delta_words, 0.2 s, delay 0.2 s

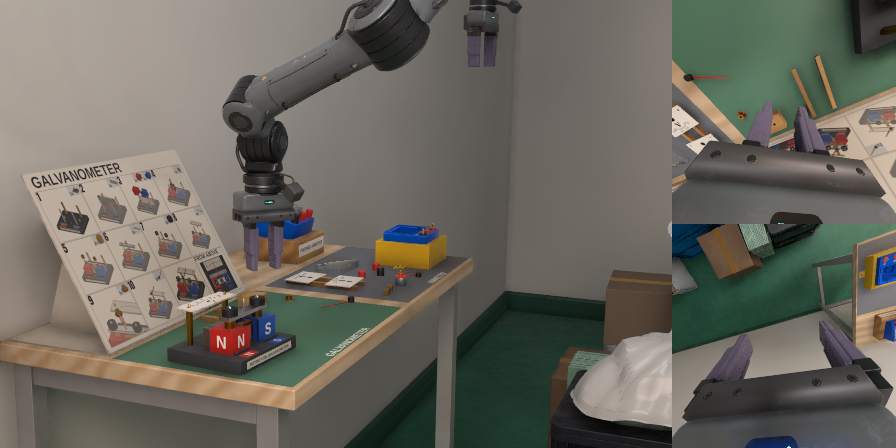R 362 25 2382, 0 100 0, -50 0 -87, 94. L -122 359 1592, 0 100 -1, -88 -1 -48, 32. Base. Camera 452, 0 18 98, 100 -1 0

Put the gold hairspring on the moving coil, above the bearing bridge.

R right 0 L right 29 down 17 away 74 cw 36 B500500500
